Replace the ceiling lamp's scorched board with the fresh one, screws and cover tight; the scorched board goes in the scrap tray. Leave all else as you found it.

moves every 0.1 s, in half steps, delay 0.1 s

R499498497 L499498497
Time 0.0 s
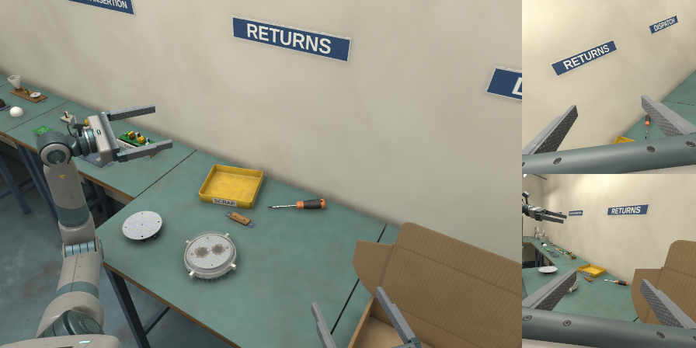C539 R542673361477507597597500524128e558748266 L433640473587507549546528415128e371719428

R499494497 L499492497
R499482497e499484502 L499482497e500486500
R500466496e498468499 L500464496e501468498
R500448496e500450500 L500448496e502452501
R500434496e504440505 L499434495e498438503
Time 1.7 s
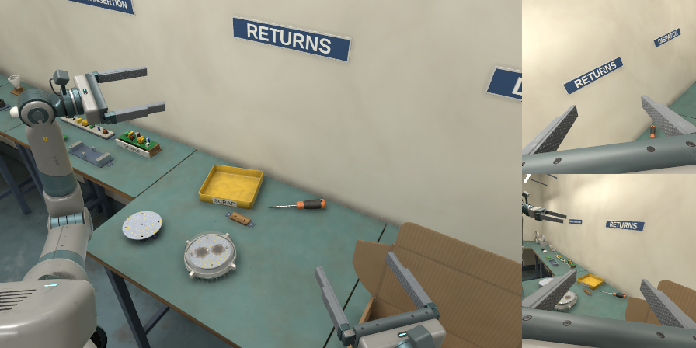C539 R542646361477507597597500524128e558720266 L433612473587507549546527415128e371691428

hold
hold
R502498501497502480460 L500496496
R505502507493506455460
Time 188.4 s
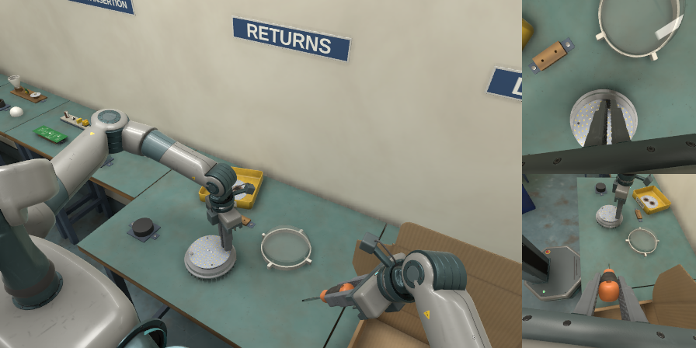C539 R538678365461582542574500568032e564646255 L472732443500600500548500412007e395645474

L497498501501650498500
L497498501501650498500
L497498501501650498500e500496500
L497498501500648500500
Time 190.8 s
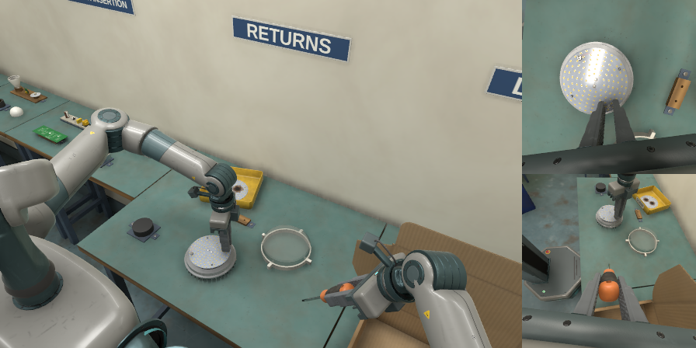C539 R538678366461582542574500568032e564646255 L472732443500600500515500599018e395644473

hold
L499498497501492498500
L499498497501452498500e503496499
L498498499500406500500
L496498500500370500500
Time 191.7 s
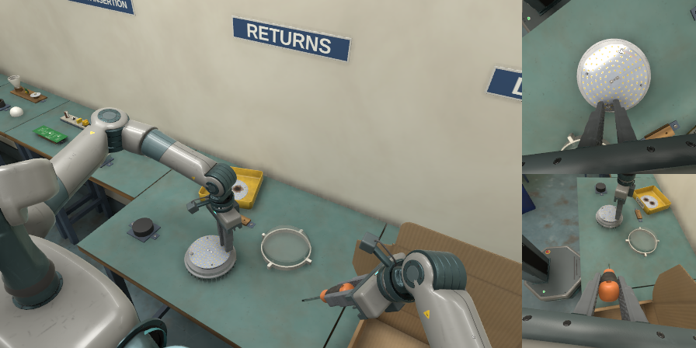C539 R538678366461582542574500568032e564646255 L472732443500600500436500577018e395644473

L498500499500350500500
L498500499500350500500e505500499
L498498499500350500500
L498498499501350498500
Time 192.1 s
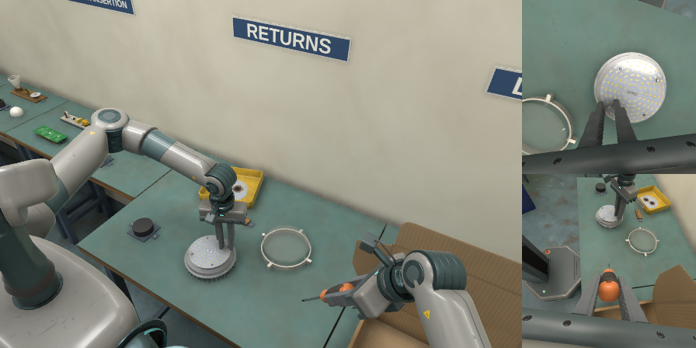C539 R538678366461582542574500568032e564646255 L472732443500600500400500502018e395644473

L497498498500350500500
L496498500500350500500
L497498501500350500500e503500499
L497498501501350498500
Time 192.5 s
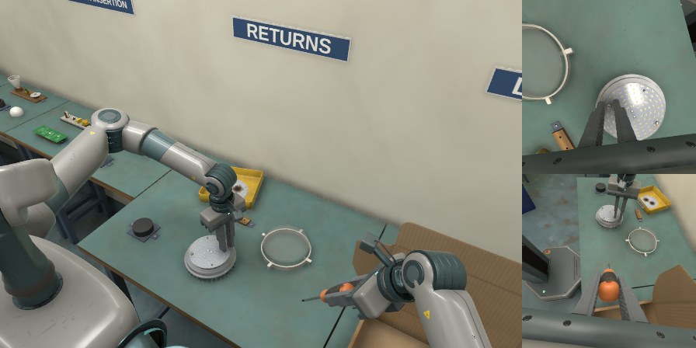C539 R538678366461582542574500568032e564646255 L472732443500600500433500425018e395645473

L498498499501350498500
L498498499500350500500
L498498499498350499500e503504499
L497498501500350500500
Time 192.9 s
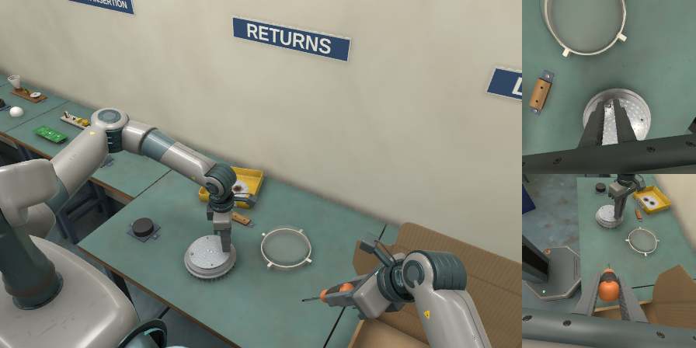C539 R538678366461582542574500568032e564646255 L472732443500600500513500401018e395645474

L497498498500350500500
L497498498500350500500
L498498499500350500500e503502499
L497498501500350500500
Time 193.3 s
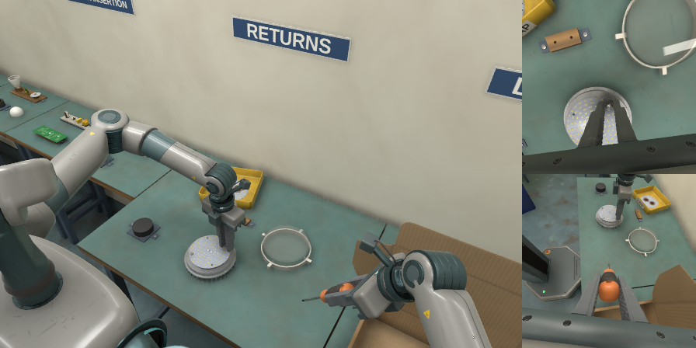C539 R538678366461582542574500568032e564646255 L472732443500600500584500445018e395645474

L497498501500350500500
L498498499500350500500
L497498498500358500481e503500499
L497500498500396500500
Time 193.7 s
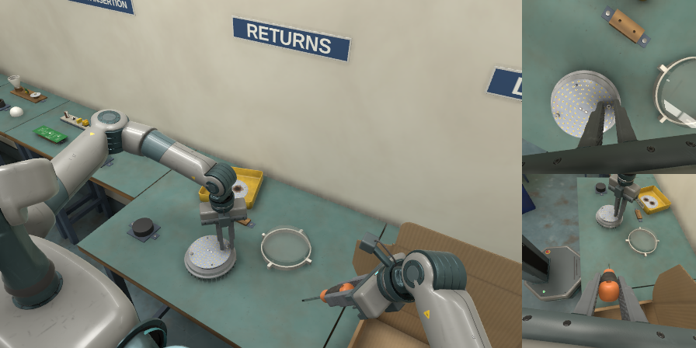C539 R538678366461582542574500568032e564645255 L472732443500600500596500528018e395646474

hold
hold
L498500499500498500500
L498500499500524500500
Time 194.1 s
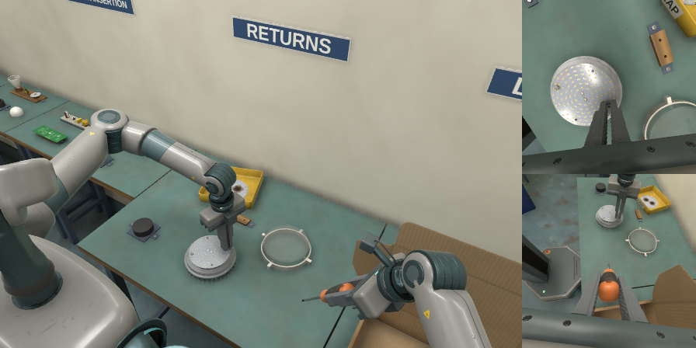C539 R538678366461582542574500568032e564645255 L472732443500600500574500567007e395645474

L498500499500554500500
L498500499500592500500
L498500499500622500500
L498500499500640500500e503498499
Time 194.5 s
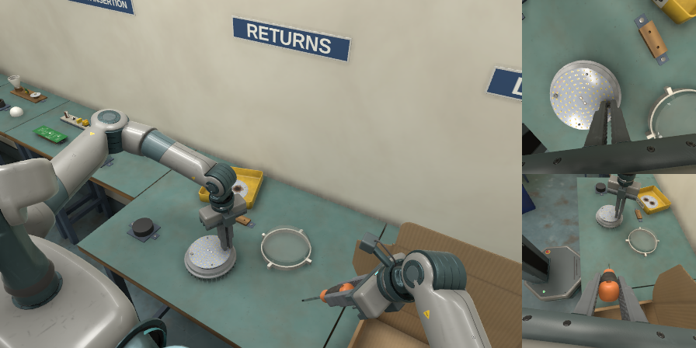C539 R538678366461582542574500568032e564645255 L472732443500600500588500547007e395645474

L498500499500646500500
L498500499500648500500
L497500498501650498500
L497500498501650498500e500500500
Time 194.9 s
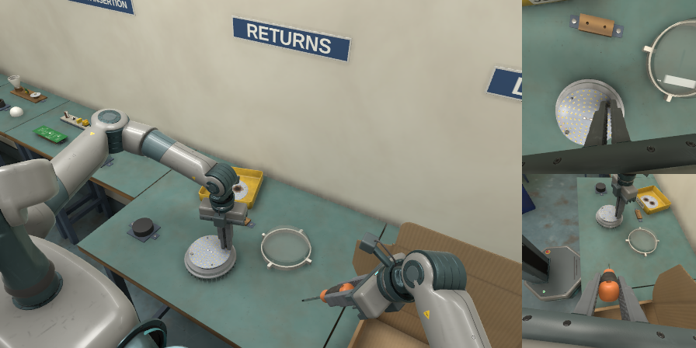C539 R538678366461582542574500568032e564646255 L472732443500600500595500468007e395645473

L497500498500650500500
L496500500500648500500
L496500500500648500500
L496500500500648500500e500498500
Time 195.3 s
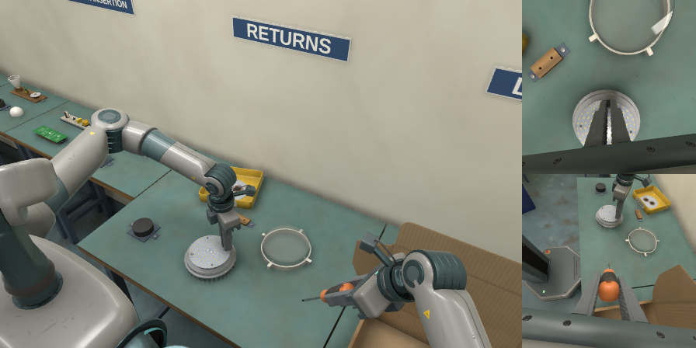C539 R538678366461582542574500568032e564645255 L472732443500600501538500407007e395645474

L496500500500650500500
L496500500500650500500
L497500501500650500500
L497500501502648501500e505498499
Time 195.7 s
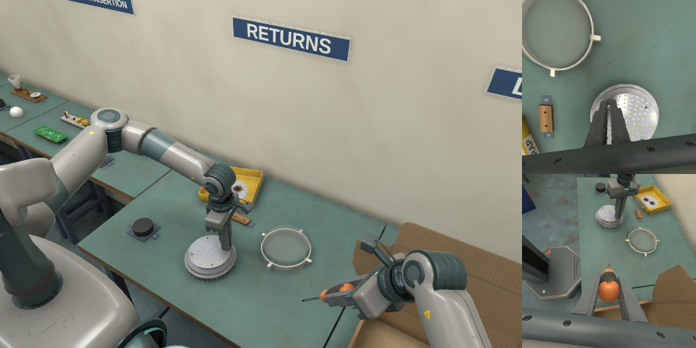C539 R538678366461582542574500568032e564645255 L472732443501600500455500411007e395644474

L497500501502648501500
L497500501502648501500
L497500501502648501500
L497500501502650501500e505498499
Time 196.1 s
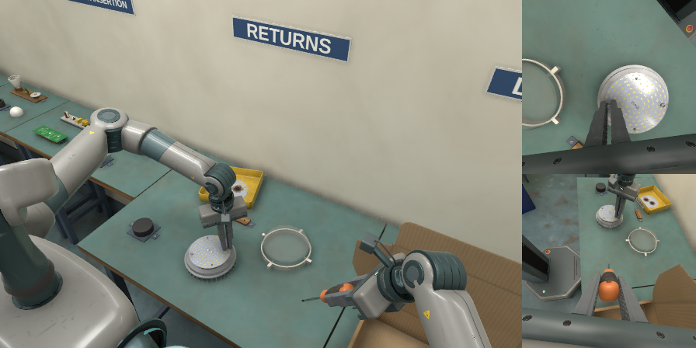C539 R538678365461582542574500568032e564645255 L472732443501600500403501475007e395644474

L497500501502650501500
L497500501502650501500
L497500501500648500500
L497500501500648500500e503498499
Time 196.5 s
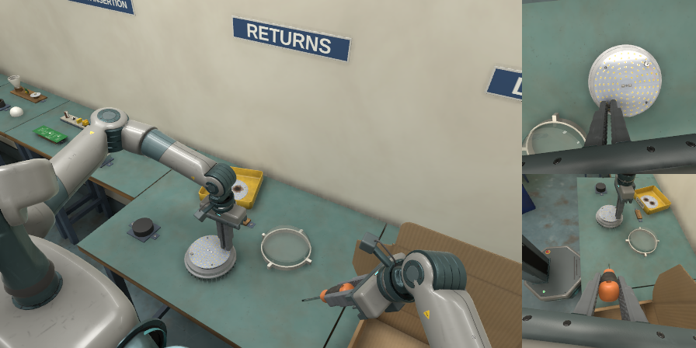C539 R538678366461582542574500568032e564645255 L472732443500600500418500557007e395644473

L497500501500646500500
L497500501503628499500
L497500501503604499500
L497500501501566498500
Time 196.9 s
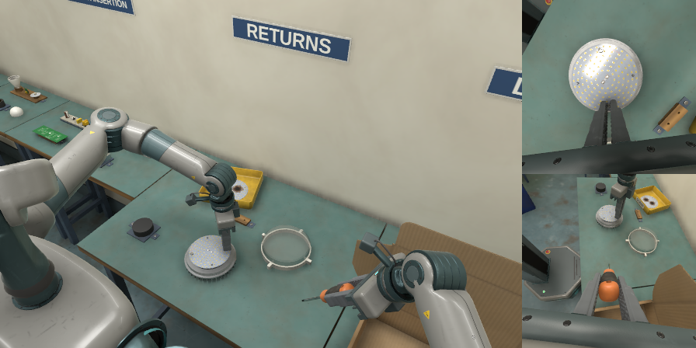C539 R538678366461582542574500568032e564646255 L472732443500600499486501599007e395644473

hold
hold
hold
hold
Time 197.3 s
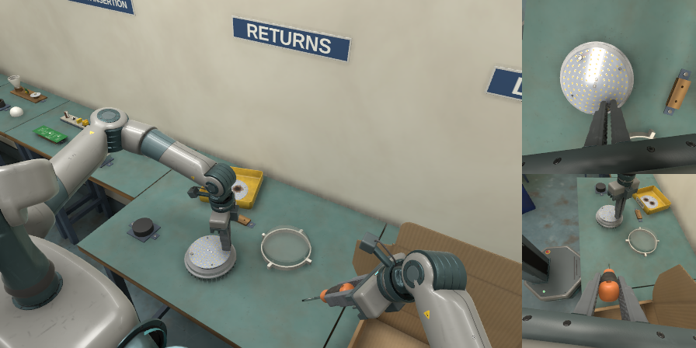C539 R538678366461582542574500568032e564646255 L472732443500600500515500599007e395644474

hold
L497500501502500501512
hold
hold
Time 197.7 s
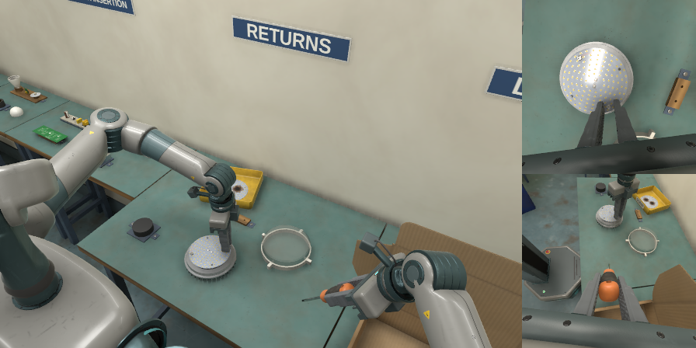C539 R538678366461582542574500568032e564646255 L472732443500600500515500599019e395644474

hold
L498496496500474500500
L498498496498428499500e500498500
L498498499498386499500
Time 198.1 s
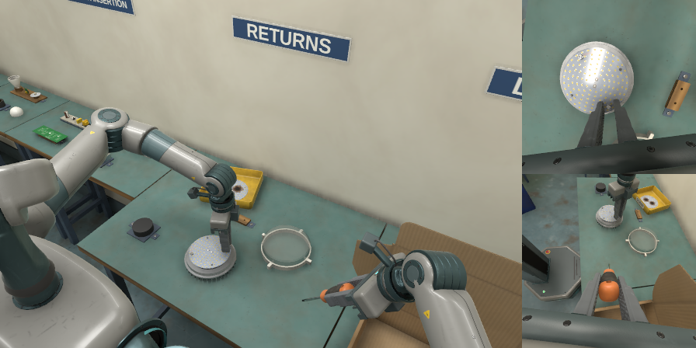C539 R538678366461582542574500568032e564646255 L472732443500600500507500600019e395644473

L497498501500362500500
L497498501500354500500
L498498499500352500500
L498498499500350500500e505500499
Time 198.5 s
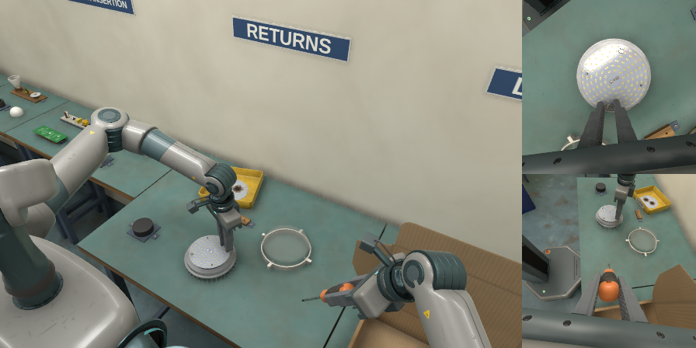C539 R538678366461582542574500568032e564646255 L472732443500600500436500577019e395644473

L498498499500350500500
L498498499500350500500
L497500498501350498500
L497498498501350498500e500504500
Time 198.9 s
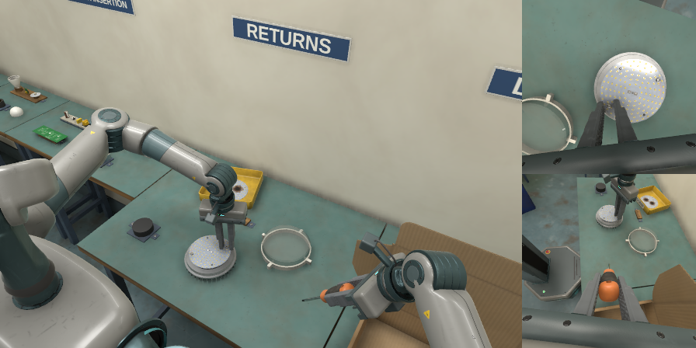C539 R538678366461582542574500568032e564646255 L472732443500600500400500502019e396644473

L497498498501350498500
L498498499498350499500e500500500
L498498499498350499500
L497498501498350499500
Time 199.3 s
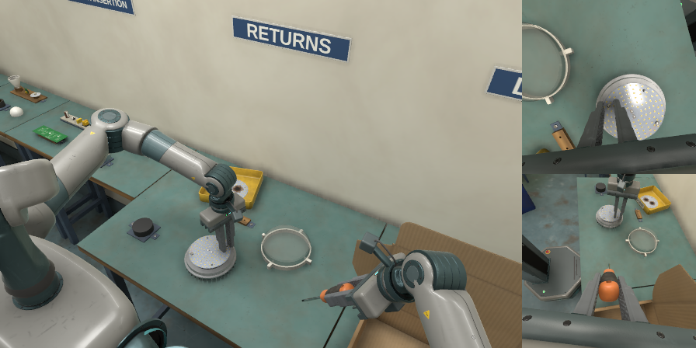C539 R538678366461582542574500568032e564646255 L472732443500600500433500425019e395644473

L497498501500350500500
L497498501500350500500e503500499
L498498499500350500500
L498498499500350500500
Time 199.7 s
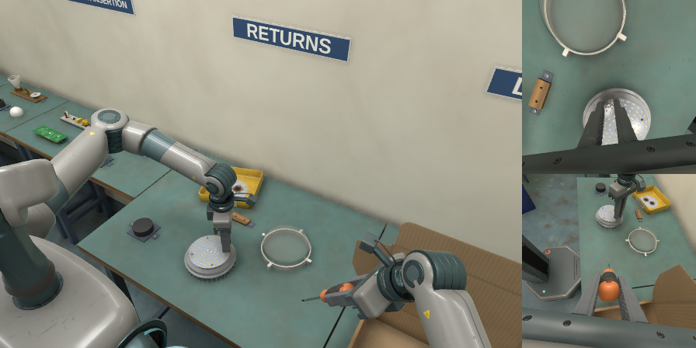C539 R538678366461582542574500568032e564646255 L472732443500600500513500401019e395645474

L498498499500350500500
L497498501500350500500
L497498501500348500500e503502499
L497498498500348500500
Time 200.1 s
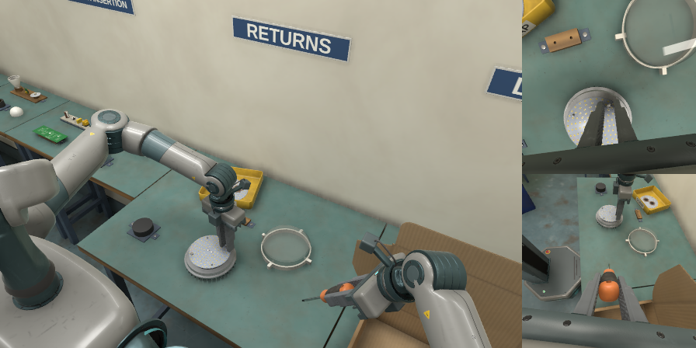C539 R538678366461582542574500568032e564646255 L472732443500600500584500445019e395645474

L497498498500350500500
L497498498500350500500
L497500501500350500500e503502499
L497500501500376500481
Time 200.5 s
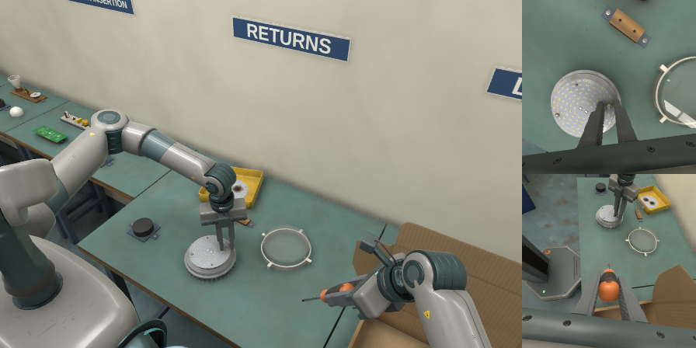C539 R538678366461582542574500568032e564646255 L472732443500600500596500528019e395646474

L498500499500422500500
L498498499500464500500
hold
L498498499500512500500
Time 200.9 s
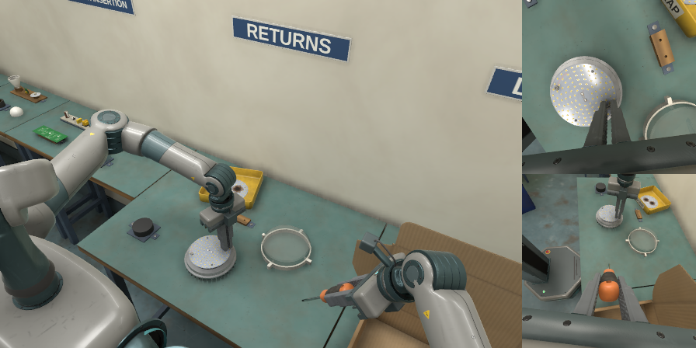C539 R538678366461582542574500568032e564646255 L472732443500600500574500567008e395646474

L498498499500538500500
L498498499500574500500
L498498499500606500500
L498498499500630500500e503494499
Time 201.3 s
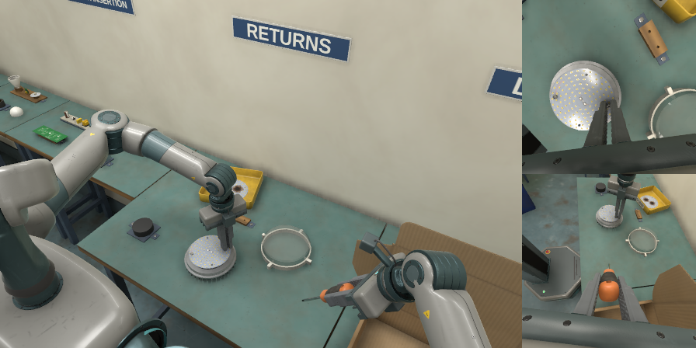C539 R538678366461582542574500568032e564646255 L472732443500600500589500546008e395646474

L498498499500642500500
L497498498501648498500
L497498498500650500500
L497498498500650500500
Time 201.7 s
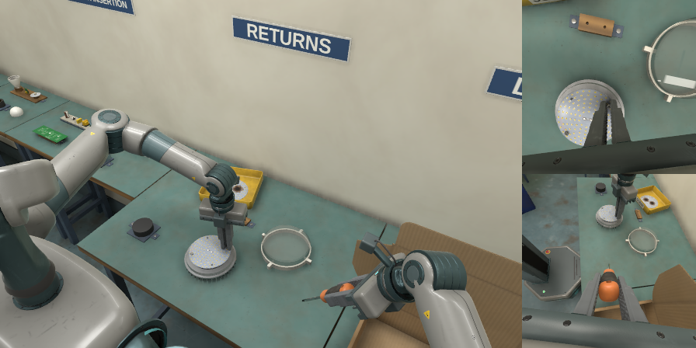C539 R538678366461582542574500568032e564646255 L472732443500600500595500468008e395645474

L497498498500648500500e503498499
L497498498500648500500
L497498498500648500500
L496498500500650500500
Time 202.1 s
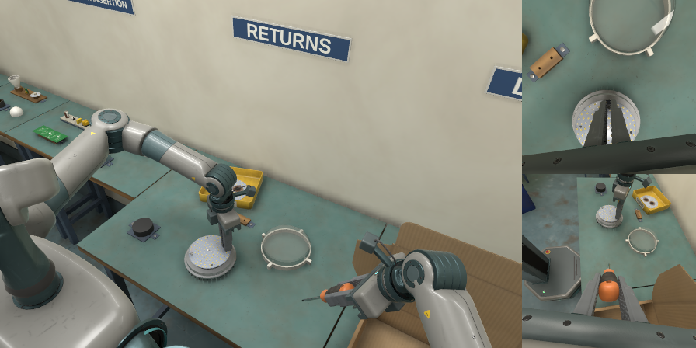C539 R538678366461582542574500568032e564646255 L473732443500600500538500408008e395645474

L496498500500650500500e500498500
L496498500500650500500
L496498500500648500500
L496498500502648501500
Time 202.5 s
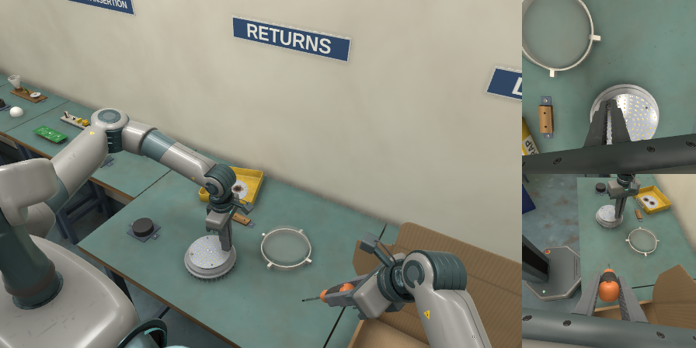C539 R538678366461582542574500568032e564645255 L473732443501600500455500411008e395645474

L496498500502648501500e503496499
L497498501502648501500
L497498501502650501500
L497498501502650501500
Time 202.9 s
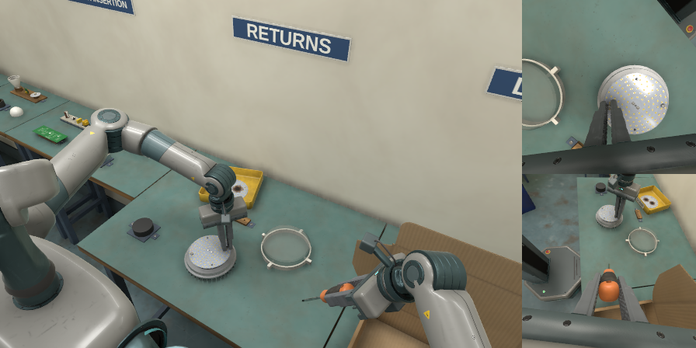C539 R538678366461582542574500568032e564646255 L472732443501600500403500475008e395644474

L497498501502650501500e505494499
L497498501500648500500
L497498501500648500500
L497498501500648500500
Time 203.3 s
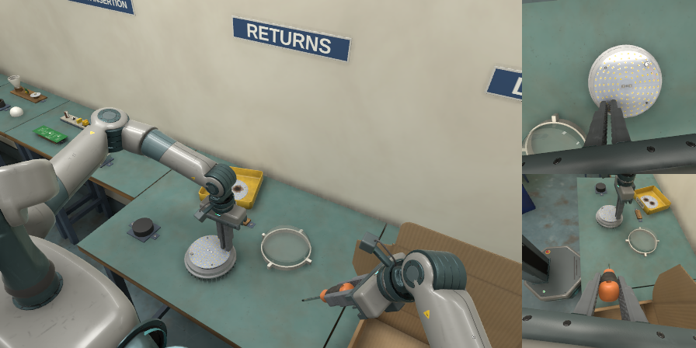C539 R538678366461582542574500568032e564646255 L472732443500600500418500557008e395644473

L497498501501650498500e500498500
L497498501501638498500
L497498501501618498500
L497498501503584499500
